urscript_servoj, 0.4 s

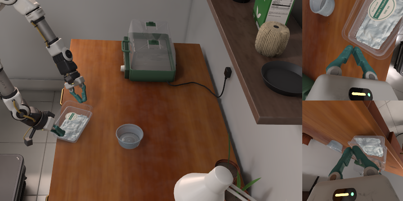R joints 9 27 1 132 -33 -24 -34, 482 -195 69, 66 13 -74, -68 52 -52, 0. L joints 9 45 24 102 72 14 14, 553 -3 70, 43 -53 -74, -85 4 -52, 0. Torso joints 571. Camera 642 -1236 1141, 12 75 -65, 99 -8 9
servoj([0.1520, 0.4790, 0.0088, 2.3121, -0.5769, -0.4259, -0.5925]) # right
rq_move(255) # right
servoj([0.1583, 0.7867, 0.4228, 1.7869, 1.2598, 0.2373, 0.2442]) # left
rq_move(255) # left
set_torso([0.571])

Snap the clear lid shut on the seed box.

servoj([0.1348, 0.5025, 0.0043, 2.3029, -0.5538, -0.4421, -0.6090]) # right
servoj([0.1563, 0.8074, 0.4339, 1.7835, 1.2703, 0.2261, 0.2355]) # left
